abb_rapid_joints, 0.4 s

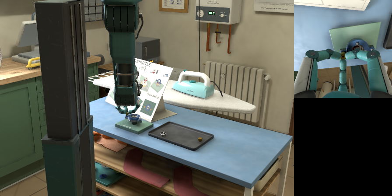R joints -98 20 82 10 -63 164, -4 475 68, 0 0 -100, 37 -93 0, 13, tips 0 -15 137, 13 8 137, -12 7 137. Torso joints 812. Base. Camera 307 -1081 691, -13 94 -32, 99 14 1
MoveAbsJ [-97.7,20.1,81.8,10.4,-63.1,164.3], vmax, fine, tool0;
g_MoveTo 12.6;
Set_thumb [0.0,-15.1,136.6];
Set_index [13.4,7.7,137.0];
Set_middle [-11.6,6.7,137.0];
Set_torso [811.6];
Set_base [0.0,0.0,0.0];

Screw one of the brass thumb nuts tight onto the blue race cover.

MoveAbsJ [-97.7,20.1,81.7,10.0,-62.9,164.8], vmax, fine, tool0;
g_MoveTo 20.2;
Set_thumb [0.0,-18.7,136.4];
Set_index [15.9,9.3,136.9];
Set_middle [-15.3,9.1,136.7];
Set_base [-0.1,0.0,0.0];
